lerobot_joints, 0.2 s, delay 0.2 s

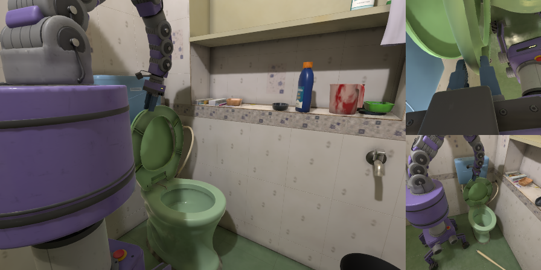R joints 4 16 -2 24 26 16 -2, 521 60 814, -12 28 -95, -33 -92 -23, 21. Torso joints 22. Base. Camera -323 -450 930, 93 27 -26, 28 -96 0
{"j1.pos": 4.1, "j2.pos": 16.2, "j3.pos": -2.0, "j4.pos": 23.5, "j5.pos": 25.9, "j6.pos": 16.0, "j7.pos": -2.1, "grip.pos": 23, "t1.pos": 21.8, "forward.pos": 0.0, "left.pos": 0.0, "turn_left.pos": 0.0}

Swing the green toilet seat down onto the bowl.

{"j1.pos": 12.7, "j2.pos": 16.3, "j3.pos": 3.0, "j4.pos": 25.0, "j5.pos": 18.9, "j6.pos": 14.7, "j7.pos": -13.9, "grip.pos": 33, "t1.pos": 21.7, "forward.pos": -0.1, "left.pos": 0.0, "turn_left.pos": 0.0}
